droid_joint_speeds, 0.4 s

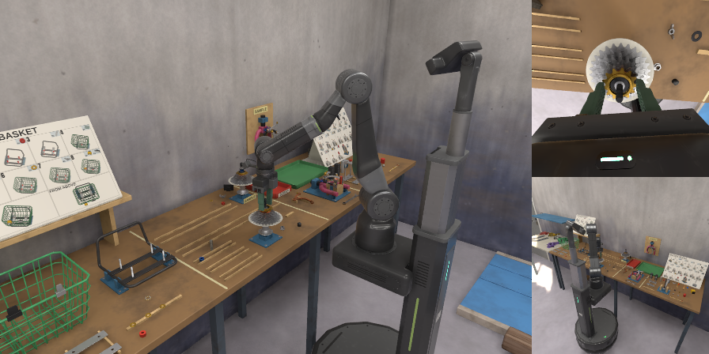R joints -44 23 97 0 60 -147, 400 240 152, 0 0 -100, 19 -98 0, 48. Torso joints 445. Base. Camera -481 1251 812, 61 -70 -38, -76 -65 -1

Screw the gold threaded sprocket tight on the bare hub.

[0.00, 0.01, 0.01, 0.00, -0.01, -0.33, 0.74, 0.000, 0.000, 0.000, 0.000]
